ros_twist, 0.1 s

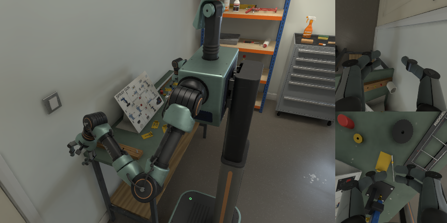R 452 -624 91, 5 -5 -100, -84 -54 -2, 14, tips 0 -17 128, 12 15 130, -12 14 130. L 511 390 264, 48 17 -86, 85 15 50, 45, tips 0 32 145, 12 -31 146, -12 -31 146. Base. Camera -152 860 979, 35 -75 -57, -91 -41 -3

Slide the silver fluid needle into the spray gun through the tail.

right_twist: {linear: {x: -0.020, y: 0.013, z: -0.036}, angular: {x: 0.02, y: 0.10, z: 0.07}}
right_gripper: {position: 0.016}
right_thumb: {thumb_x: 0.000, thumb_y: 0.000, thumb_z: 0.000}
right_index: {index_x: 0.000, index_y: 0.000, index_z: 0.000}
right_middle: {middle_x: 0.000, middle_y: 0.000, middle_z: 0.000}
left_twist: {linear: {x: 0.000, y: 0.000, z: 0.000}, angular: {x: 0.00, y: 0.00, z: 0.00}}
left_gripper: {position: 0.045}
left_thumb: {thumb_x: 0.000, thumb_y: 0.000, thumb_z: 0.000}
left_index: {index_x: 0.000, index_y: 0.000, index_z: 0.000}
left_middle: {middle_x: 0.000, middle_y: 0.000, middle_z: 0.000}
cmd_vel: {linear: {x: 0.000, y: 0.000}, angular: {z: 0.00}}
